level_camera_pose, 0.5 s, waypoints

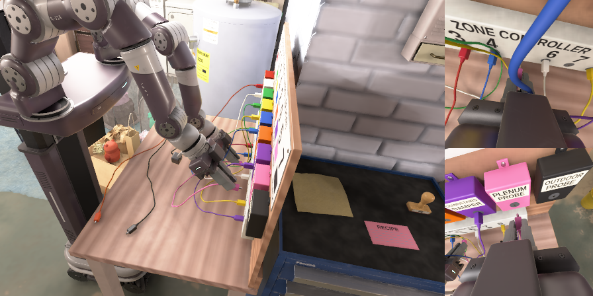R 63 515 488, 69 71 -14, -20 0 -98, 13. L 106 675 762, 70 70 -12, -17 0 -98, 13. Base. Camera 769, 5 63 77, 100 -8 0
R516629372569571486480500402013 L527669441570570488483500402013 B500500500

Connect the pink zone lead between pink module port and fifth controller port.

R519629372570571488483500401000 L529670440570570488483500401000
